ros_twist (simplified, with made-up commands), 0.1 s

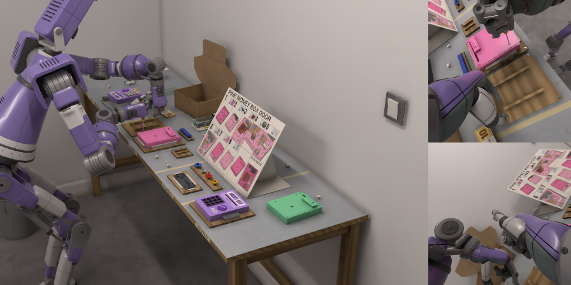R 480 -2 161, 74 67 4, 67 -74 11, 0, tips 66 94 80, 23 44 59, 5 42 50, -12 41 47. L 530 81 68, -5 57 -82, -8 82 57, 18, tips 15 -24 124, 15 -70 125, 7 -43 74, -10 -40 66. Base. Camera -324 -2287 1122, 40 81 -44, 90 -44 0

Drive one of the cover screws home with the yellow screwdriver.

right_twist: {linear: {x: 0.019, y: -0.030, z: -0.001}, angular: {x: -0.05, y: -0.04, z: -0.55}}
right_gripper: {position: 0.000}
right_thumb: {thumb_x: 0.000, thumb_y: 0.000, thumb_z: 0.000}
right_index: {index_x: 0.000, index_y: 0.000, index_z: 0.000}
right_middle: {middle_x: 0.000, middle_y: 0.000, middle_z: 0.000}
right_ring: {ring_x: 0.000, ring_y: 0.000, ring_z: 0.000}
left_twist: {linear: {x: 0.000, y: 0.000, z: 0.000}, angular: {x: 0.00, y: 0.00, z: 0.00}}
left_gripper: {position: 0.018}
left_thumb: {thumb_x: 0.000, thumb_y: 0.000, thumb_z: 0.000}
left_index: {index_x: 0.000, index_y: 0.000, index_z: 0.000}
left_middle: {middle_x: 0.000, middle_y: 0.000, middle_z: 0.000}
left_ring: {ring_x: 0.000, ring_y: 0.000, ring_z: 0.000}
cmd_vel: {linear: {x: 0.000, y: 0.000}, angular: {z: 0.00}}
